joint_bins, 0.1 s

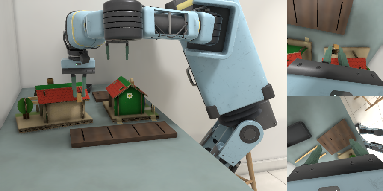R joints 128 56 -99 112 99 -90 -34, 458 -274 186, -1 0 -100, -100 0 1, 89. L joints 120 54 -101 109 91 -83 -14, 477 275 119, 1 0 -100, 93 36 1, 20. Torso joints 429. Base. Camera 130 1233 361, 12 -96 -24, -99 -13 1

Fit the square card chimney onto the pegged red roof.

129 128 128 128 128 128 128 207 134 120 130 136 134 124 145 41 127 128 128 128
